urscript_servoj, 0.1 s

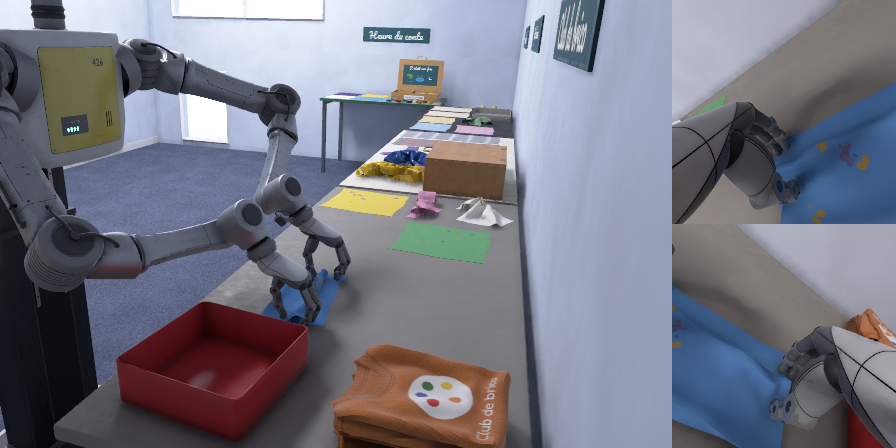R joints 41 22 -68 92 10 -74 75, 634 -12 17, 0 0 -100, 100 6 0, 37, tips 15 28 133, 24 81 135, 6 82 134, -11 80 131. L joints 60 50 -102 105 19 -64 116, 623 214 16, 0 0 -100, -96 -27 0, 42, tips 14 -22 133, 24 -80 134, 6 -80 135, -11 -79 131. Torso joints 781. Base. Camera 1042 -972 586, -30 90 -33, 95 32 3
servoj([0.7184, 0.3871, -1.1833, 1.6007, 0.1778, -1.2838, 1.3046]) # right
rq_move(163) # right
set_thumb([0.015, 0.028, 0.133]) # right
set_index([0.024, 0.081, 0.135]) # right
set_middle([0.006, 0.082, 0.134]) # right
set_ring([-0.011, 0.080, 0.131]) # right
servoj([1.0510, 0.8793, -1.7749, 1.8302, 0.3281, -1.1243, 2.0199]) # left
rq_move(151) # left
set_thumb([0.014, -0.022, 0.133]) # left
set_index([0.024, -0.080, 0.134]) # left
set_middle([0.006, -0.080, 0.135]) # left
set_ring([-0.011, -0.079, 0.131]) # left
set_torso([0.781])
set_base([0.000, 0.000, 0.0000])

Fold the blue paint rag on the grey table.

servoj([0.7291, 0.3917, -1.1949, 1.5930, 0.1832, -1.2733, 1.3150]) # right
rq_move(230) # right
set_thumb([0.015, 0.039, 0.129]) # right
set_index([0.024, 0.073, 0.134]) # right
set_middle([0.006, 0.077, 0.134]) # right
servoj([1.0525, 0.8763, -1.7731, 1.8206, 0.3319, -1.1183, 2.0154]) # left
rq_move(253) # left
set_thumb([0.017, -0.053, 0.125]) # left
set_index([0.023, -0.064, 0.131]) # left
set_middle([0.006, -0.072, 0.133]) # left
set_ring([-0.011, -0.076, 0.131]) # left
